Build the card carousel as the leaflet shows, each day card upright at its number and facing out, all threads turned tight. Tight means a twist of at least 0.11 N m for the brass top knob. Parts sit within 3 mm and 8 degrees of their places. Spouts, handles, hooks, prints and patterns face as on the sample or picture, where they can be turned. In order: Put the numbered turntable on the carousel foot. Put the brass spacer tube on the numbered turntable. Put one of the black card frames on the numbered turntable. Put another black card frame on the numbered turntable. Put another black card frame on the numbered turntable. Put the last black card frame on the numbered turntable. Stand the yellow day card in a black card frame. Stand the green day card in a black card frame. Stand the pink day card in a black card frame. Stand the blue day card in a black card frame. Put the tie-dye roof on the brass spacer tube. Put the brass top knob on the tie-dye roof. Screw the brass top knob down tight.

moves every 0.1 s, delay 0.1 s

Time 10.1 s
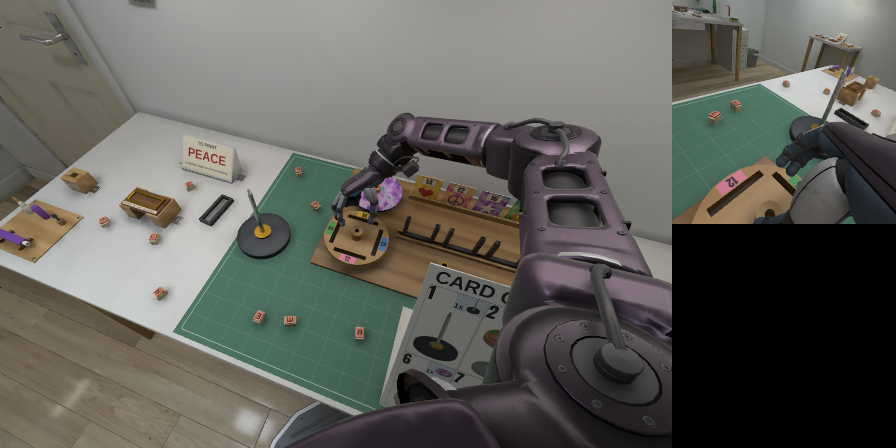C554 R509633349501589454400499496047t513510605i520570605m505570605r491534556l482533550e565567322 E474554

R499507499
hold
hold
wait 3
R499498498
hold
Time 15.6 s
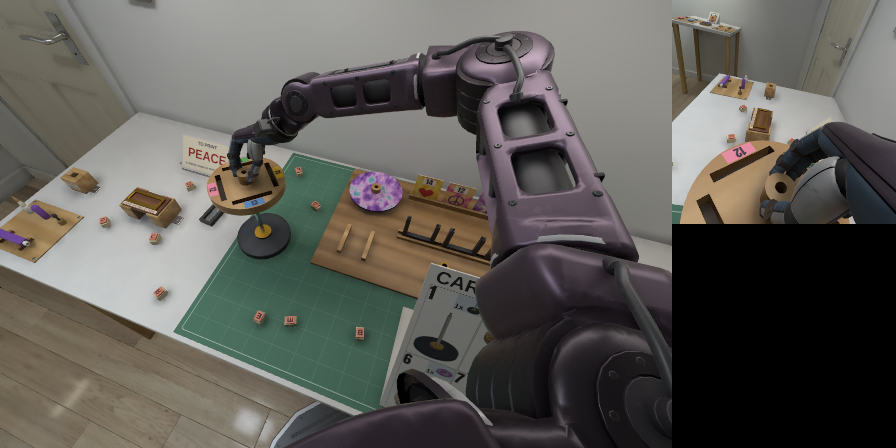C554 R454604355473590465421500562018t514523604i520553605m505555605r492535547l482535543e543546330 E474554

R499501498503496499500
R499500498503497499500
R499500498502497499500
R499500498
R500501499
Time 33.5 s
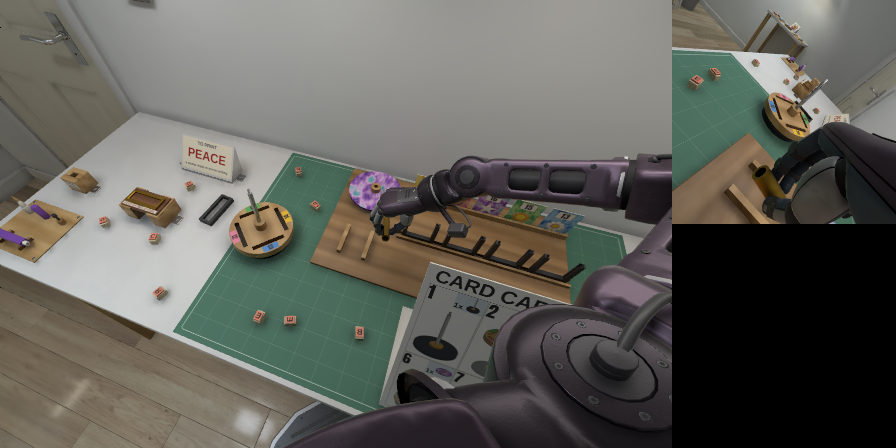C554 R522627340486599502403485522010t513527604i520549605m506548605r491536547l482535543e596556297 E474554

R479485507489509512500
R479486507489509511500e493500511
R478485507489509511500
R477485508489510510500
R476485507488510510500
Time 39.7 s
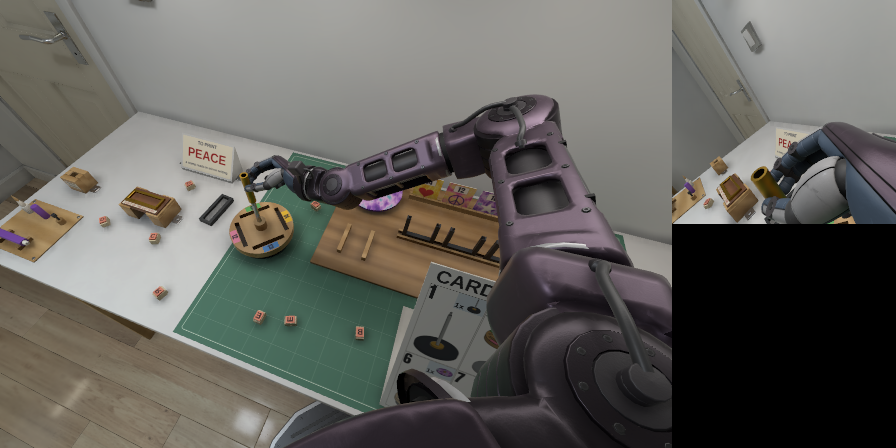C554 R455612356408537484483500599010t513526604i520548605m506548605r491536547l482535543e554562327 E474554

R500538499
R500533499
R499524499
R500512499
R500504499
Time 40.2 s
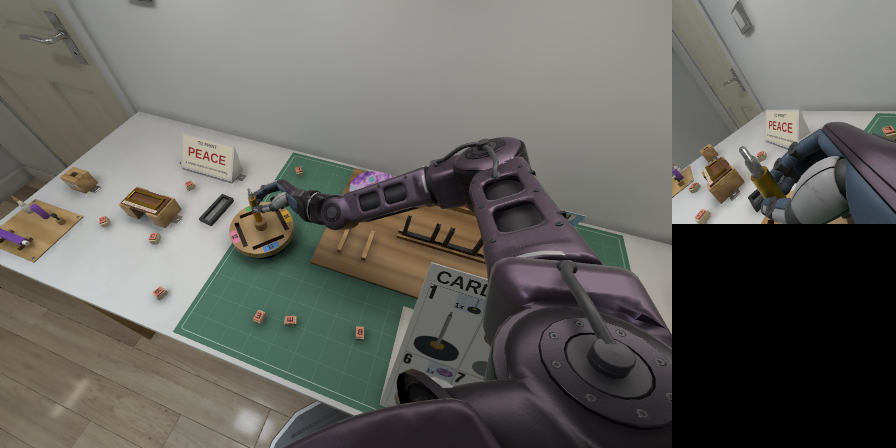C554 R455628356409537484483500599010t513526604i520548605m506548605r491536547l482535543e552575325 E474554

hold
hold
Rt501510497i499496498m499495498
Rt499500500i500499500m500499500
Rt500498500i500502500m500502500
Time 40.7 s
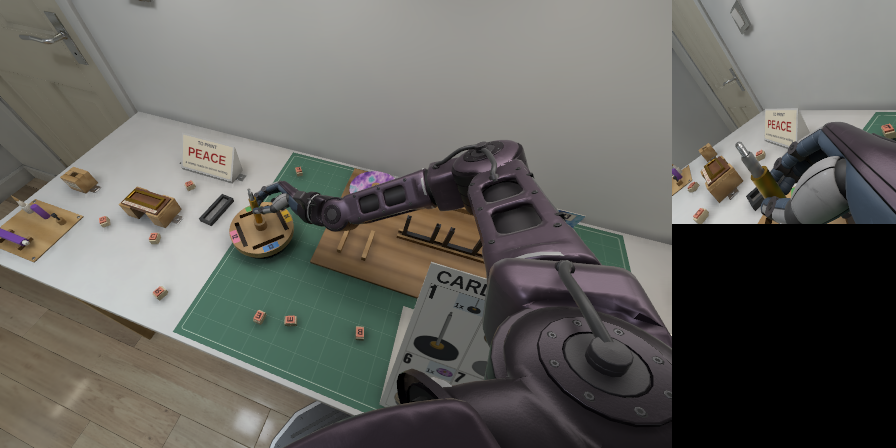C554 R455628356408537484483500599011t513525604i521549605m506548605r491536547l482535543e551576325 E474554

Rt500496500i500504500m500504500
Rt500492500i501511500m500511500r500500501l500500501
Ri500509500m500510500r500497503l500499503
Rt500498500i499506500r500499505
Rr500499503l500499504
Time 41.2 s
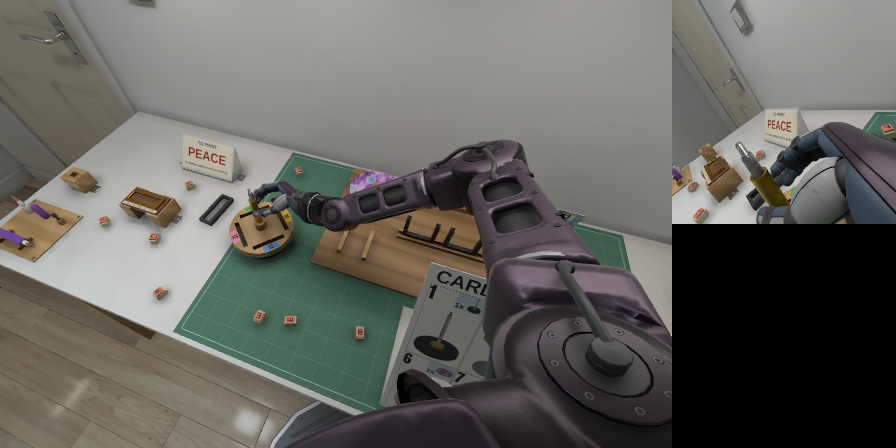C554 R455628356408537484483500599029t513517605i521559605m506558605r492534549l482534545e551576325 E474554

Rr500500502l501499503
Rm499500500r500500502l501499503
hold
Rr500500502
R503497499r500500502l500500501
R509493500
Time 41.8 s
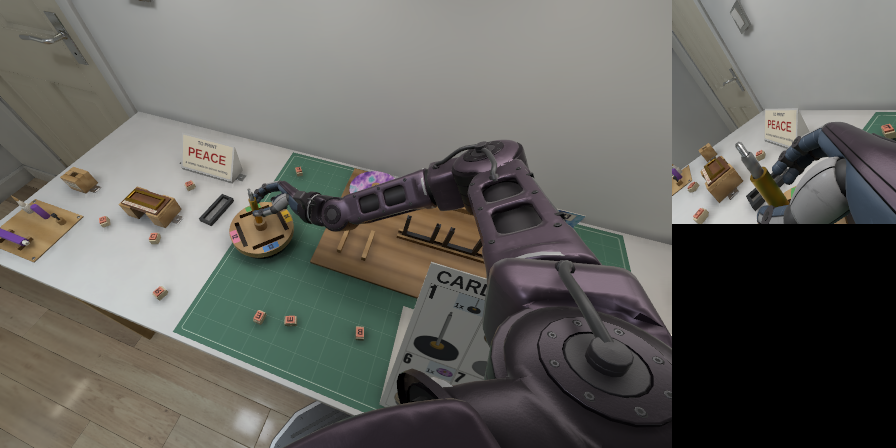C554 R455628356408537484483500599028t513519605i520559605m505560605r492534554l482533549e551576325 E474554

R519490500502502499500
R529490496506504497500e521483498
R537491492510507494500e528480495
R542491489513509492500e530482492
R547492487515509490500
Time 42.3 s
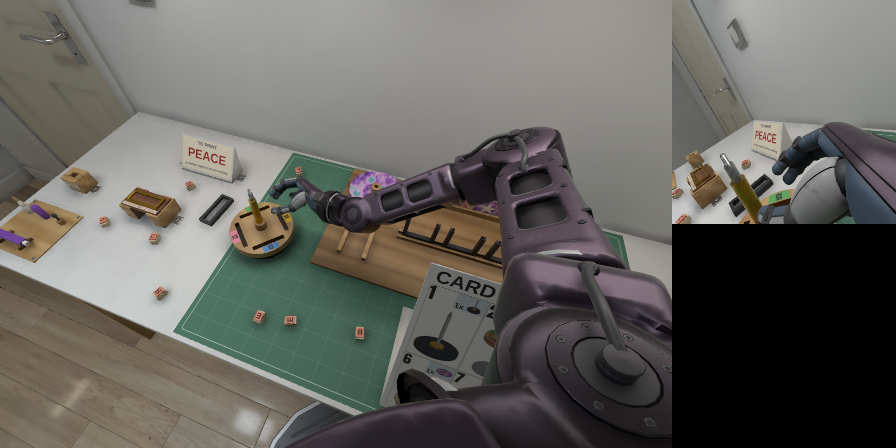C554 R468625355410543494490492599028t513519605i520559605m505560605r492534555l482533550e560570323 E474554

R550492486516508489500
R552492486516506488500
R553492486515504487500e544491471
R552493487514501486500
R552494487513499484500
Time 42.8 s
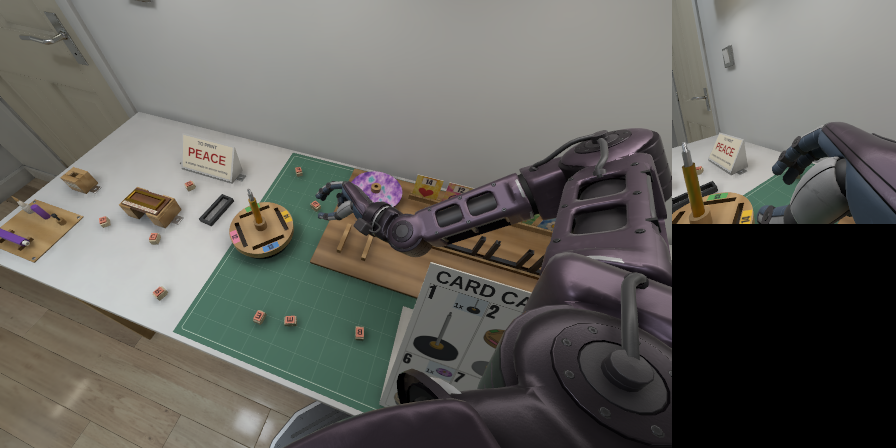C554 R494621350421559517497467594028t513519605i520559605m505560605r492534555l482533550e579564314 E474554

R550494488511497483500
R549495489509496482500
R546495490507495481500
R543496490506494481500
R541496491505493481500
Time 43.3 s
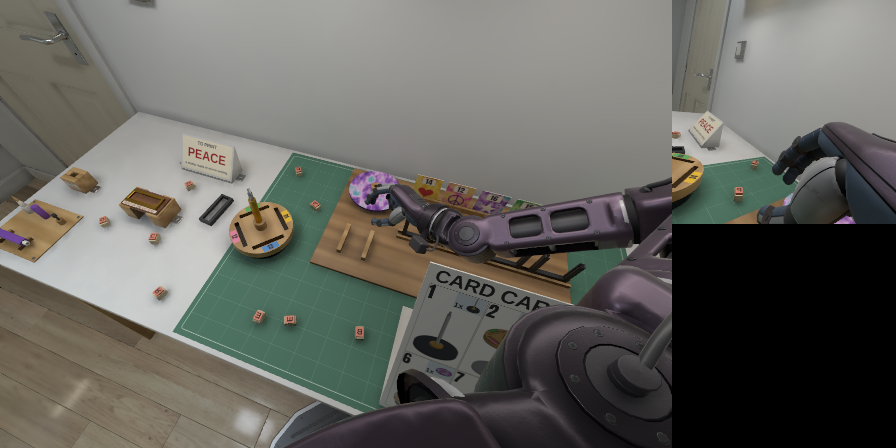C554 R519619345440576525479456587028t513519605i520559605m505560605r492534555l482533550e597557295 E474554

R542497491504493481500e519486461
R540497491502492481500
R540498492501492481500
R539498492500491481500
R540498492500491481500
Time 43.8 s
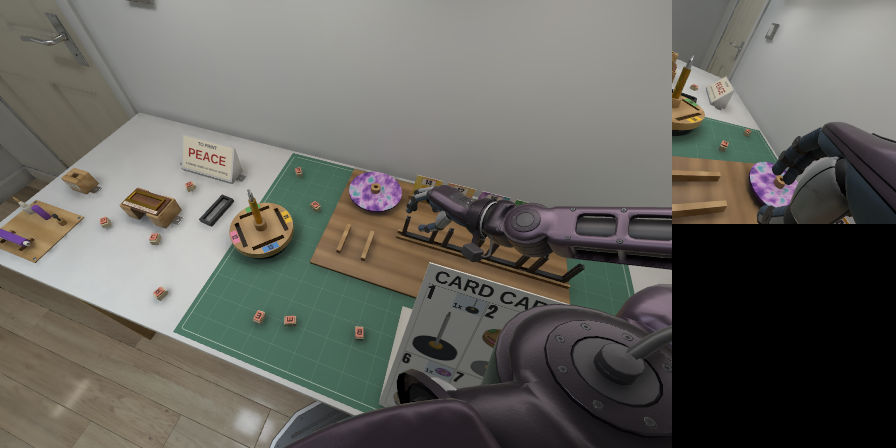C554 R542619340467592522452463580028t513519605i520560605m505560605r492534555l482533550e606548275 E474554

R541499492499490482500
R543500492499489482500
R546500491498488483500
R549501490496487484500
R552501490495487485500
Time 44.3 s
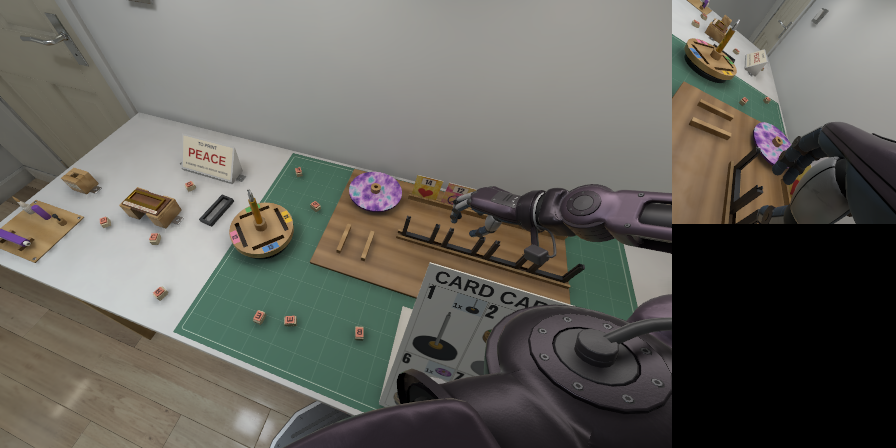C554 R563619336489598517432480570028t513519605i520560605m505560605r492534555l482533550e607542267 E474554

R554502489495486487500e502505485
R555503489494485489500
R556503489493485492500
R556504490492486495500
R558505490492485497500
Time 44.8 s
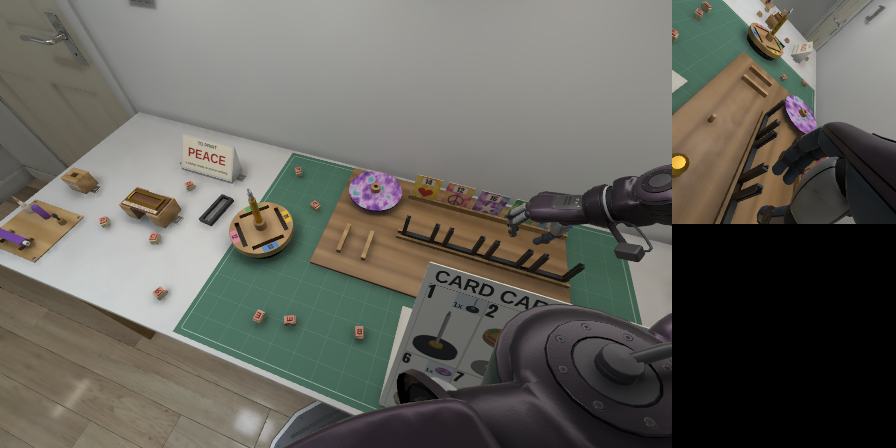C554 R591620331504600507415500552028t513519605i520560605m505560605r492534555l482533550e608544260 E474554

R552509491493486499500
R544515492495489500500
R530519494496493500500
R514520497498496499500
R503515500
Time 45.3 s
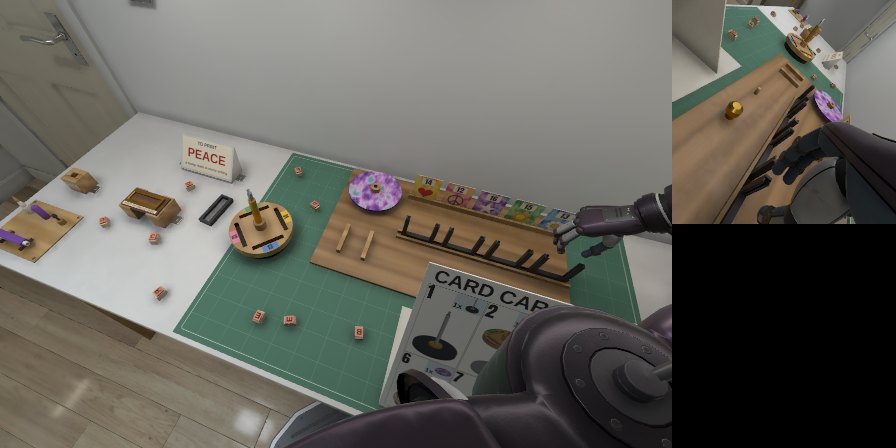C554 R613627326504600499407504536028t513519605i520560605m505560605r492534555l482533550e608551268 E474554

R499508500
hold
R498500500500500500500
hold
hold
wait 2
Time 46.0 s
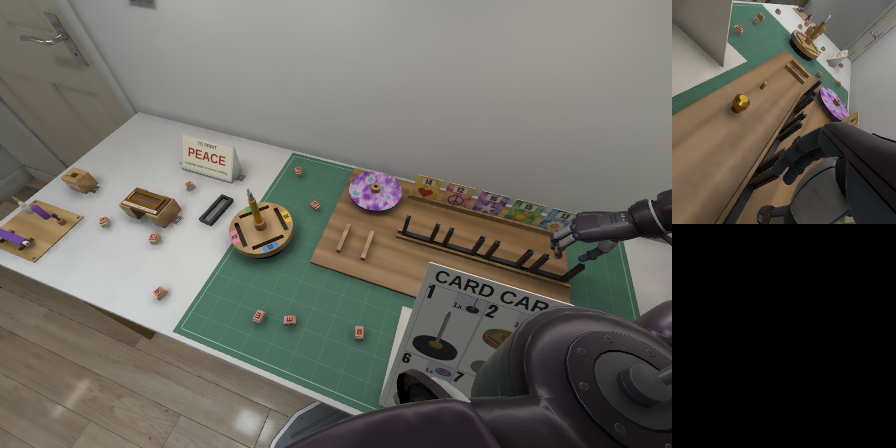C554 R613630326505600498406505535028t513519605i520560605m505560605r492534555l482533550e607553271 E474554

R498499500
R497499501
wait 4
Rt500497500i500504501m500497498
Rt500488501i498514502m499486489
Rt499478500i496523500m499478474
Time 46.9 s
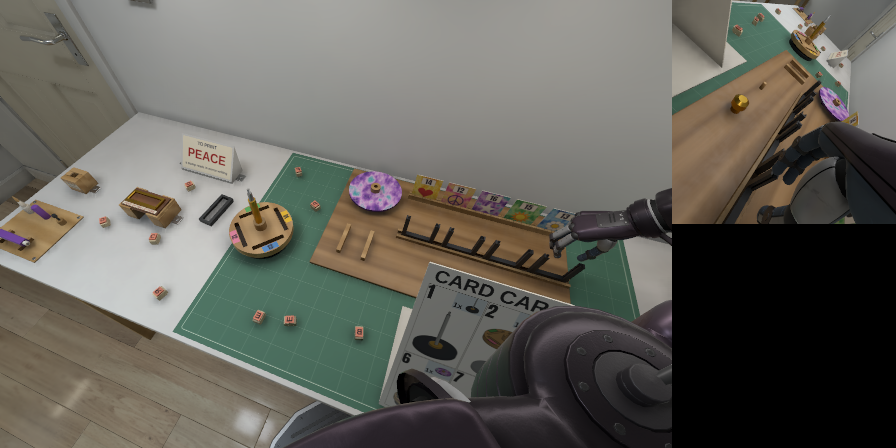C554 R613630327505600498406505535030t513517605i520562606m505558604r492534555l482533550e607553271 E474554

Rt500475499i496524498m500481467
Rt500482498i495516497m501491474
Rt500490498m501499483
Rm501500492
Rm500500496
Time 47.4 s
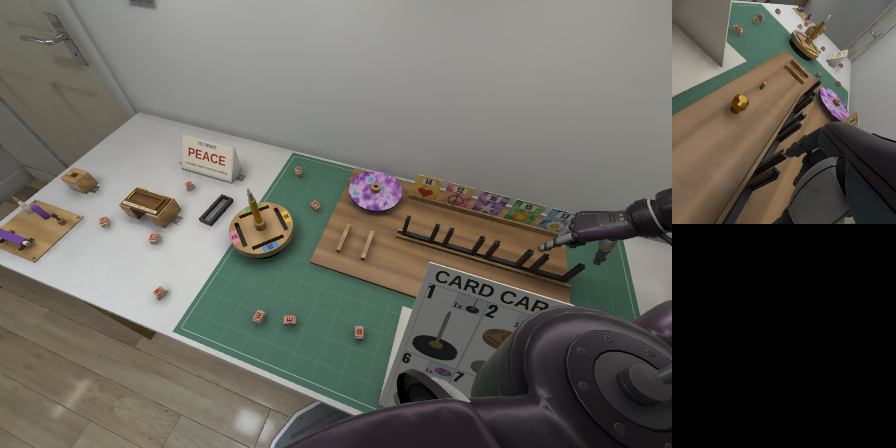C554 R613630327505600498406505535060t513490604i514589604m505536567r492534555l482533550e607553271 E474554

R499501500
R500506500m500500499
R502512500
R502517500
R500517500
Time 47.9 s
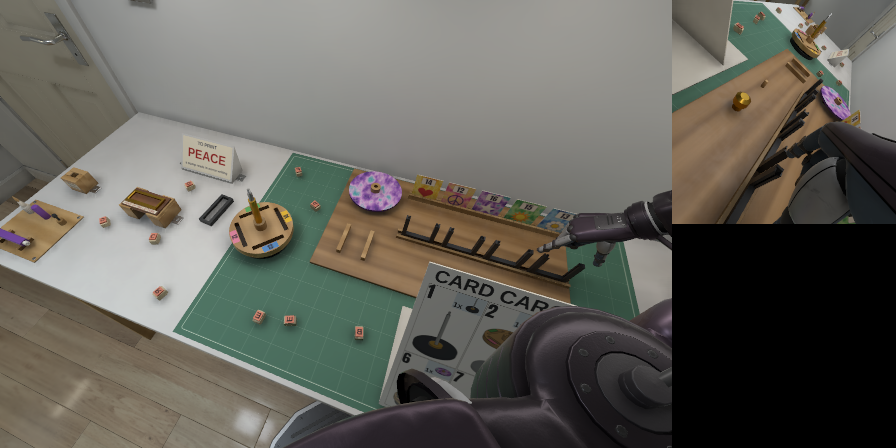C554 R614633327505600498406505535060t512489603i513588604m505536562r492534555l482533550e606554273 E474554

R498511500
hold
hold
hold
R499499499t500505501i499495501
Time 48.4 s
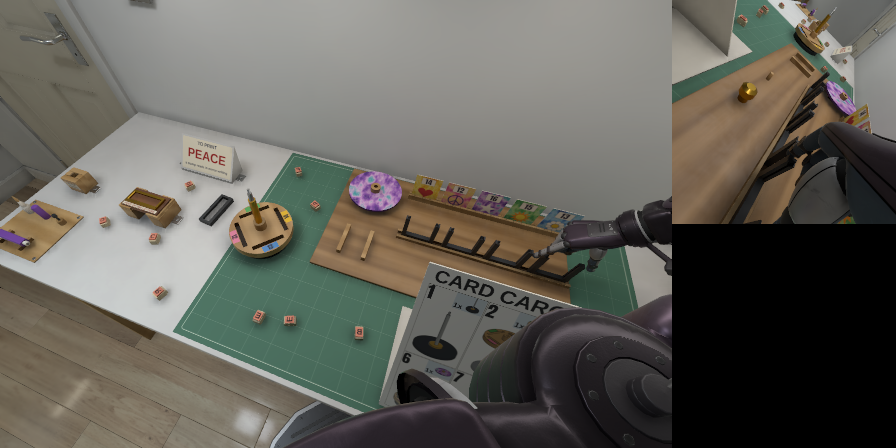C554 R614637327505600498406505535060t512489603i513588604m505536562r492534555l482533550e606555275 E474554

hold
Rt500506501i500495501
Rt500504501i500501500
Rt500510502i500497501m500500499l500500499
Rt500514503i500492502m500500497r500500498l501500498
R498499500t500514502i500489502
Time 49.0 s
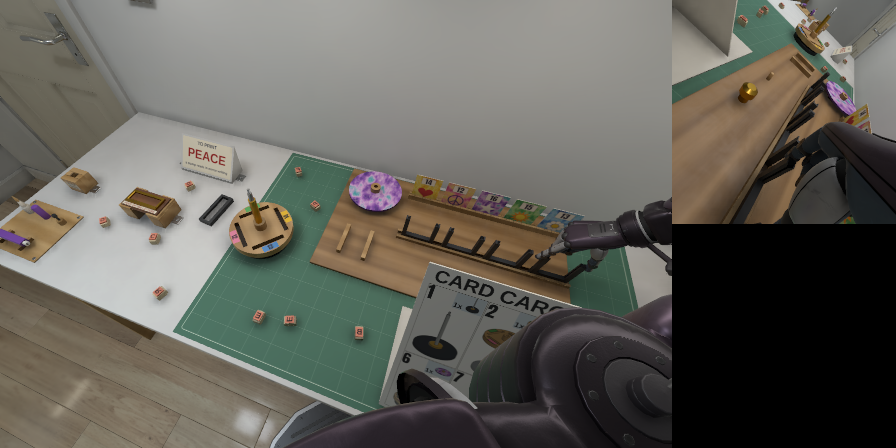C554 R614637326505600498406505535052t512495604i513583606m505536562r492534555l482533550e606555275 E474554

Ri500489502m500500497r500500498l501500498
Rm500500497r500500498l501500498
Rr500500498
Rt501512502m500500497r500500498l500500498
R498498500
R498491500m500500497r500500498l500500498
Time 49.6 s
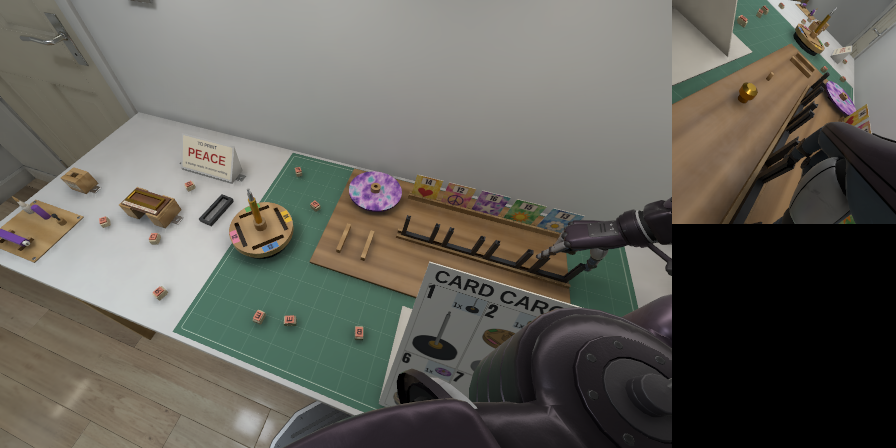C554 R614637327505600498406505535051t512496605i512581606m505537556r492534551l483533546e606555275 E474554

R498480500
R497463500r500500498l500501498
R494449502m500501499r500501498
R488442505500502500500
R480443510499503500500
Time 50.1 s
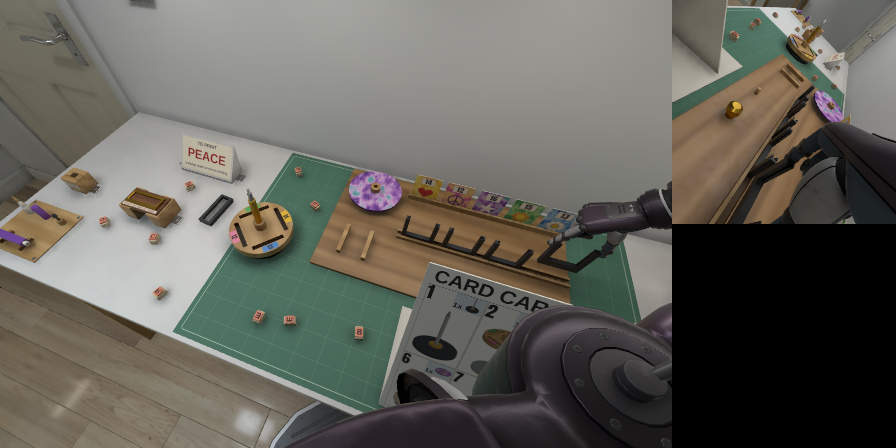C554 R612621327505600499406505535051t513496605i512582606m505537554r492534548l482534544e607551268 E474554

R469453517499505500500
R459466523499506501500
R450484528499507501500m500500499r500501499l500501499
R446497529499508501500
R444507529499509500500
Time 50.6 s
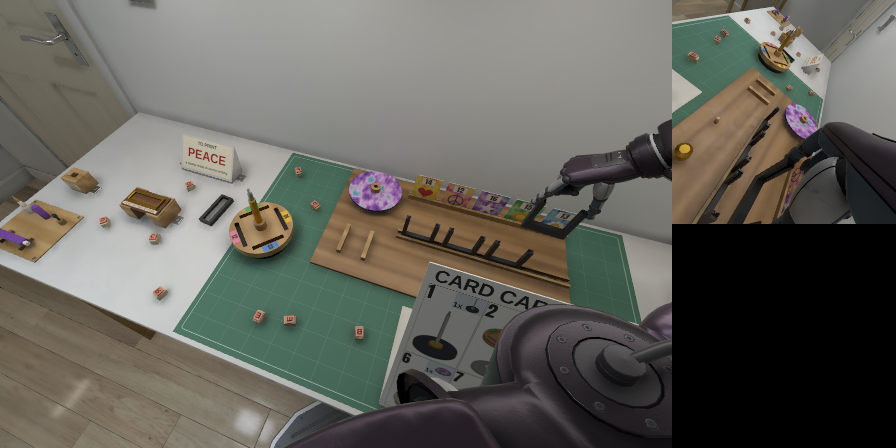C554 R595604337505600496410506544051t513496605i512582606m505538553r492535547l482534543e608544266 E474554

R444510527499509500500
R442512525500508500500
R441511523500508501500
R441510521500509501500
R440509519500509501500
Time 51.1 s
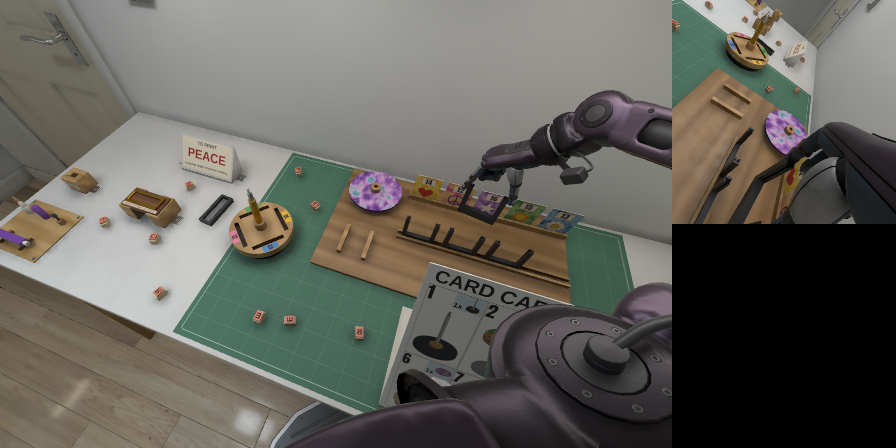C554 R567609349504600494417506556051t513496605i512582606m505538552r492535547l482535543e605546278 E474554

R440508517500509500500
R439508515500509500500
R438507514501509500500
R438507512501509500500
R438506510501509500500
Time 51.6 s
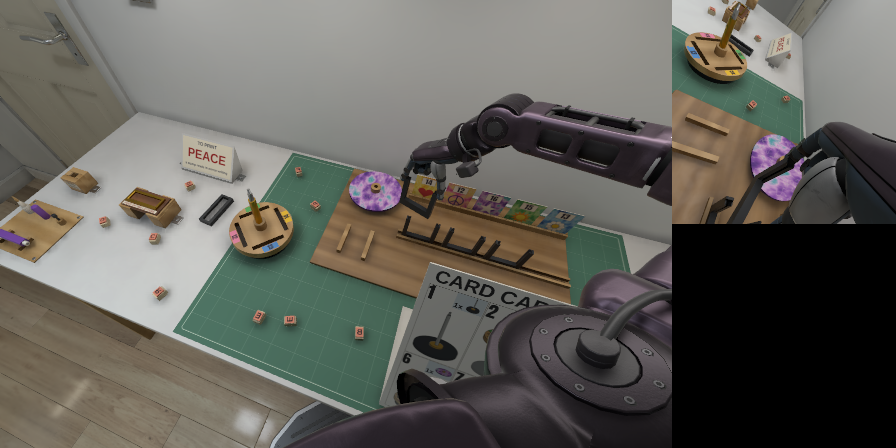C554 R538614357503600494426506567051t513496605i512582606m505538552r492535547l482535543e598553294 E474554

R439506508500509500500
R438505507500509500500
R437505506501509500500
R437505504501509499500e457516533
R437505502501508499500
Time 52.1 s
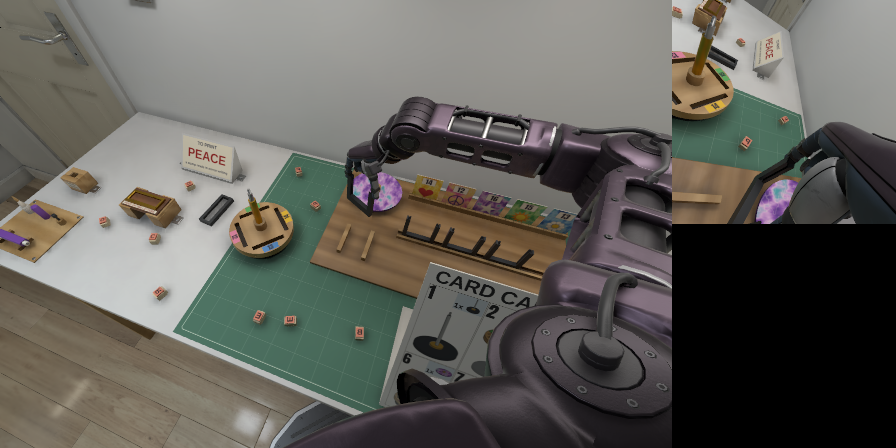C554 R508617361502600494437506578051t513496605i512582606m505538552r492535547l482535543e582563312 E474554

R437503501501508500500
R437503500501508500500
R438502499501508500500
R441503498502508499500t499512502i501489502r499501500
R450507497502507499500
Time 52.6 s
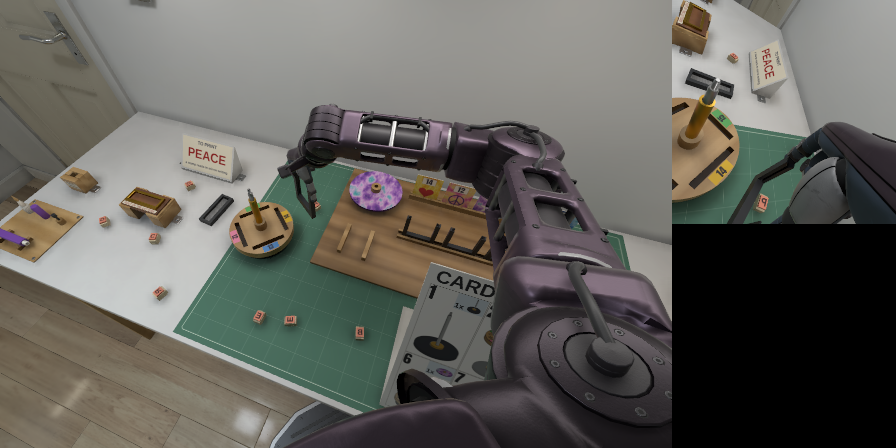C554 R478618362503600494448506585051t513496605i512582606m505538552r492535547l482535543e557571325 E474554

R461513496501505500500
R479518497
R492518498500501500500e491506499
R499512499t502512502
hold
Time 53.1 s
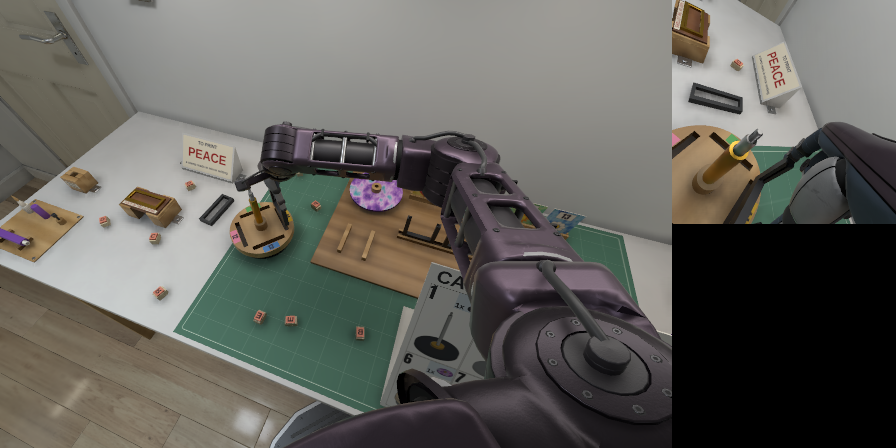C554 R464626361503600495454506589051t511496605i513581606m505538552r491536547l482535543e541576327 E474554

hold
hold
hold
hold
R501499498
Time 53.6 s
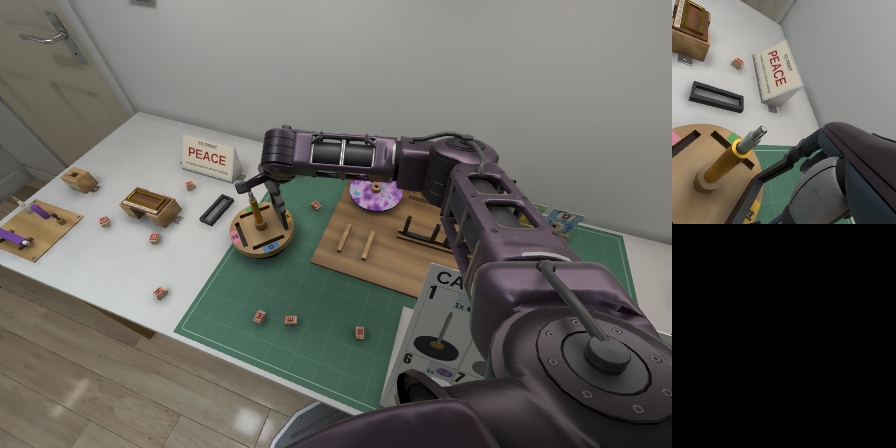C554 R464626361503600495454506589051t513496605i513581606m505538552r491536547l482535543e540576327 E474554

hold
hold
hold
R500502499501501500500
R500503499502501501500
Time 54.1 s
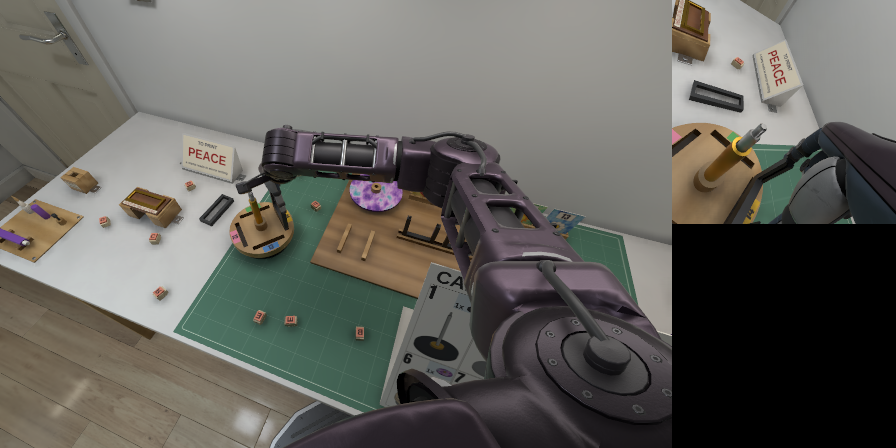C554 R465626361503600495454506589051t513496605i513581606m505538552r491536547l482535543e541576327 E474554

R500504499
R500503499
R500502499
R499502499
R499502499
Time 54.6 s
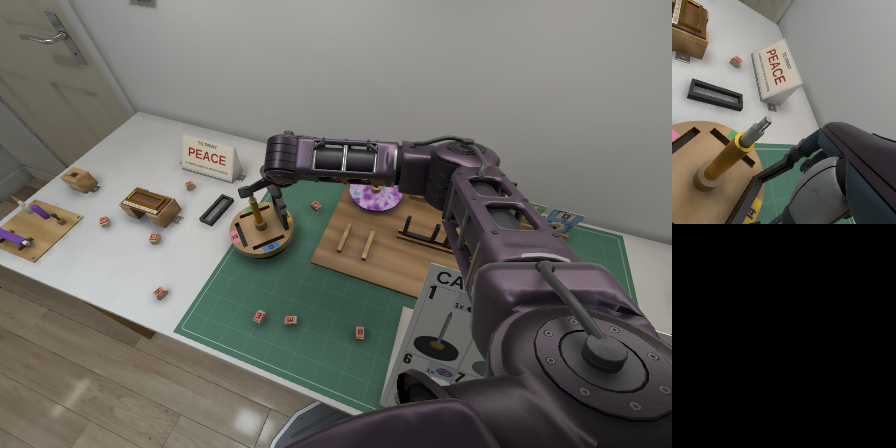C554 R465628361502600496455504589051t513496605i513581606m505538552r491536547l482535543e541577326 E474554

R499502499
hold
hold
hold
R500503498
R500506498
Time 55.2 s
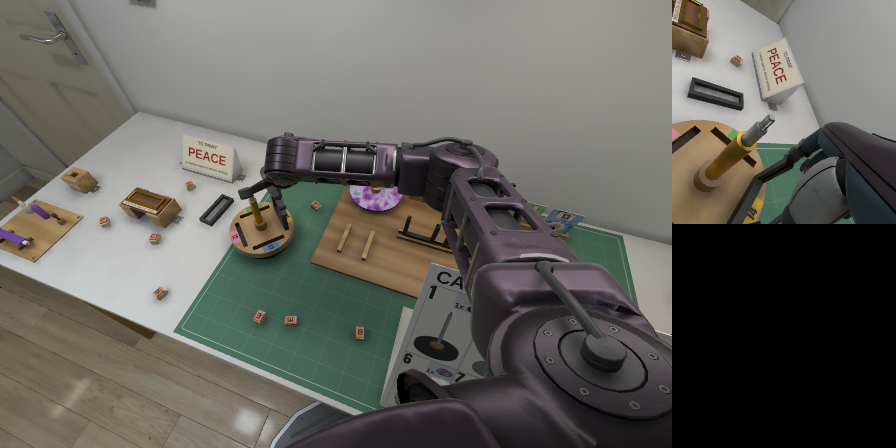C554 R465629361502600496455504589051t513496605i513581606m505538552r491536547l482535543e541578326 E474554

R500508499
R499506499
R499504499
hold
hold
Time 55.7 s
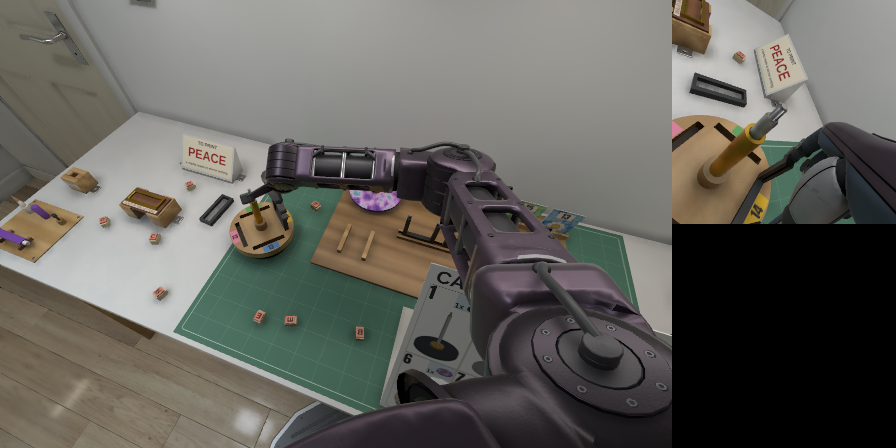C554 R465632361502600496455504589051t513495605i513581606m505538552r491536547l482535543e540579326 E474554

Rt501509501i499492501
Rt500503501i500497501
Rt500499500i500501500
Rt500497499i501503499
Rt500498499i500503499
hold
R500500498500500499500
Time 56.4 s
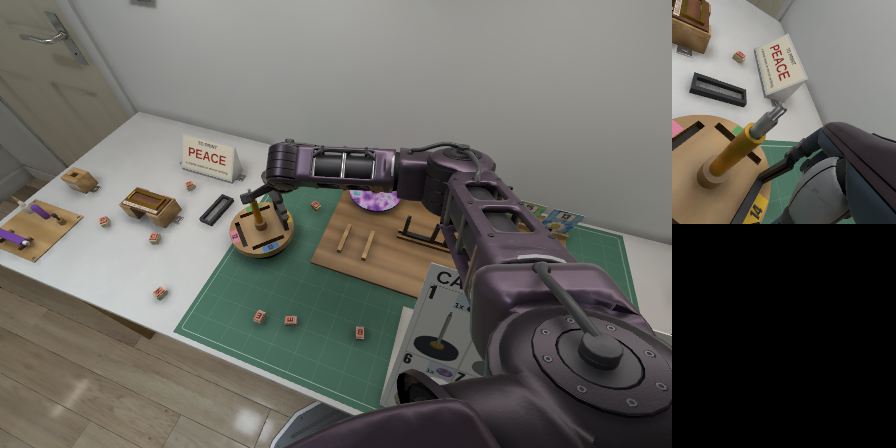C554 R465632361502600497455504589056t513492604i513583606m505538552r491536547l482535543e540579326 E474554

hold
R499499498i501502499
R499499499
Ri501503499
hold
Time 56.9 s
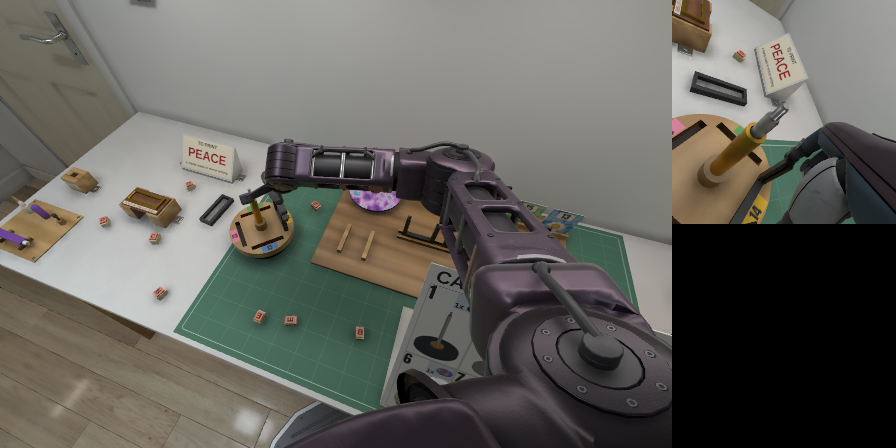C554 R465632361503600496455504589056t513492604i514583606m505538552r491536547l482535543e540579326 E474554

Ri500504499
hold
hold
Rt500499500i499502499m500499504r500499503l500499503
Rm500500505r500499504
Rt500499500m500500505
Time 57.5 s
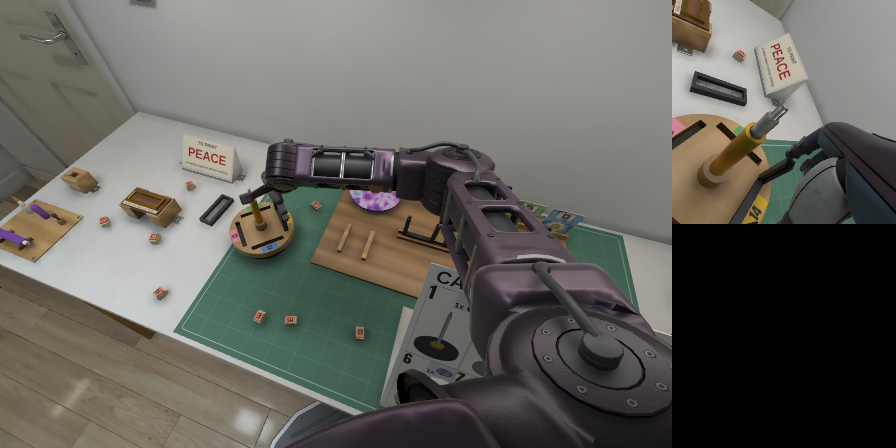C554 R465632361503600496455505589058t513491604i514586605m505537553r491536548l482534543e540579326 E474554

Rt500499500i500503499m500500505r500500503l501498502
Rm500499504r500500503l501498503
Ri500504499m500500504r500500502
R499498499m500500502r500500502
R499491499
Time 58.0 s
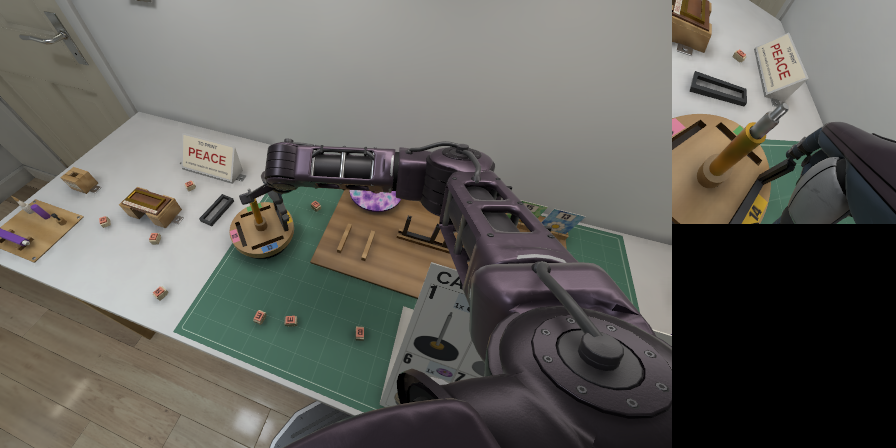C554 R465632361503600496455505589059t513490603i513587605m505536561r491535553l482532548e540579326 E474554

R501483499l500501501
R509482499501498499500r500500501
R519486500502495498500
R534493502504491496500r500499501l500500501
R548498502505487495500l500500501
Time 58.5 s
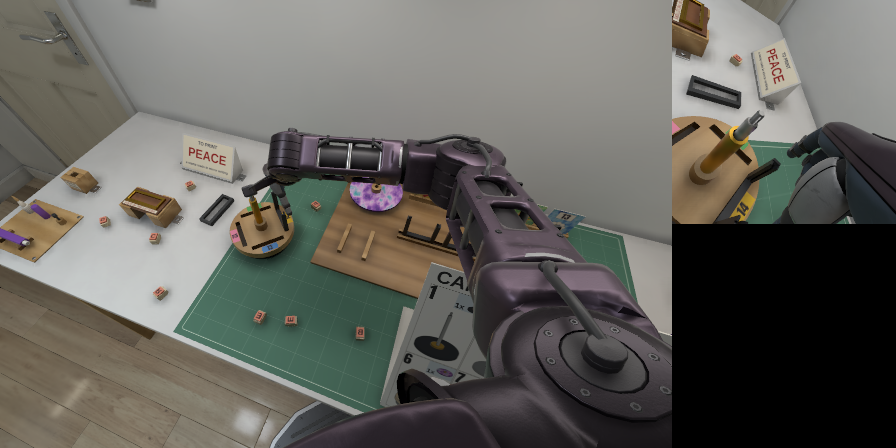C554 R468626362504600498452504588060t513490603i513589604m505537562r491535555l482532549e544576326 E474554

R558502501505485494500e553486488
R561502499505484494500
R561501496505484494500
R560501493504484494500
R559500491504484495500
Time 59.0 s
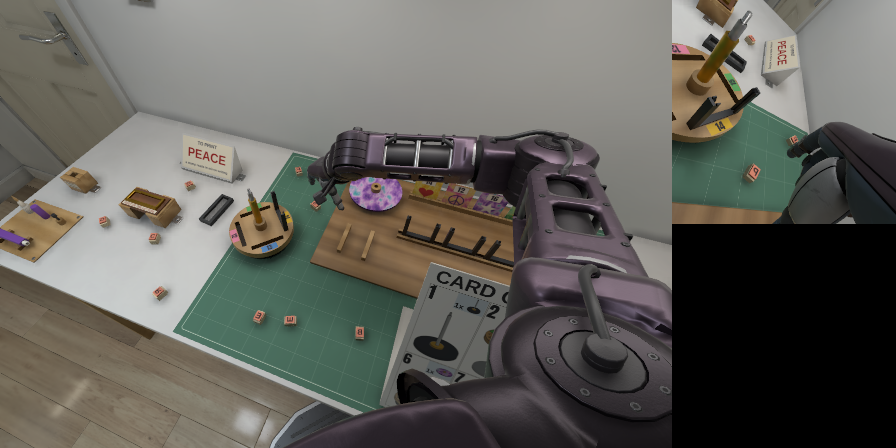C554 R495626363512599509433502574060t513490603i513589604m505537562r491534555l482532550e568570320 E474554

R559500490504484495500
R560500487504484496500
R560499485504484496500
R558498482504484496500
R555498481504484496500
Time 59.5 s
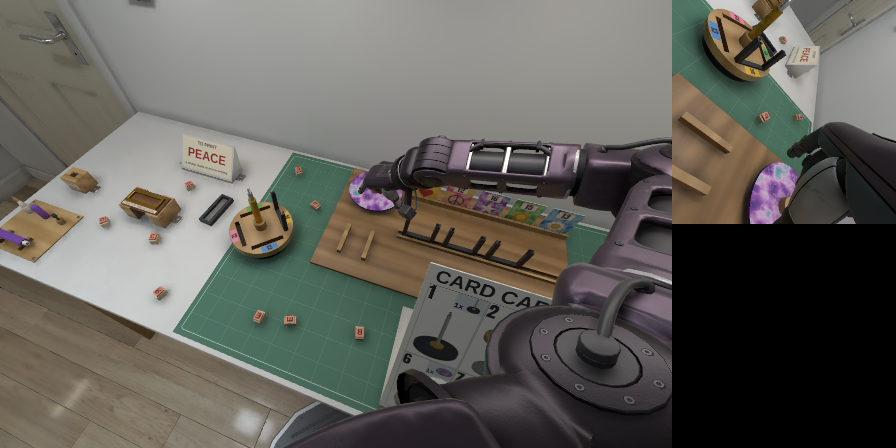C554 R525626358516597520415503553060t513490603i513589604m505537562r491534555l482532550e590560303 E474554

R547499483503486497500
R536502486502490498500
R519508492501494499500
R507513497
R500511500
